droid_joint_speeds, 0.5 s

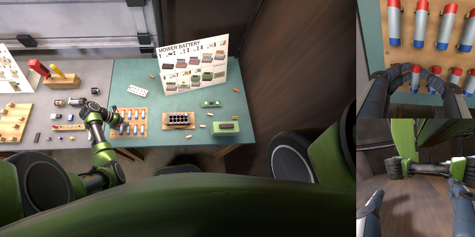R joints 0 -60 99 2 109 0, -1 -226 1275, -13 -2 99, -99 3 -13, 126, tips 0 -75 146, 12 74 147, -12 74 147. L joints 21 3 81 36 -101 65, 436 293 881, 0 0 -100, -9 -100 0, 15, tips 0 16 145, 12 -17 147, -12 -14 146. Torso joints 814. Base. Head -7 68. Camera 86 -6 1794, 37 -4 -93, -12 -99 0

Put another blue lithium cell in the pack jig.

[0.00, 0.00, 0.00, 0.00, 0.00, 0.00, 0.00, 0.000, 0.000, 0.000, 0.000, 0.000, 0.000, 0.000, 0.000, 0.000, 0.00, -0.01, 0.06, 0.01, -0.03, 0.03, 1.00, 0.000, -0.008, -0.004, 0.000, 0.008, -0.003, 0.000, 0.011, -0.005, 0.000, 0.000, 0.000, 0.000, 0.00, 0.00]
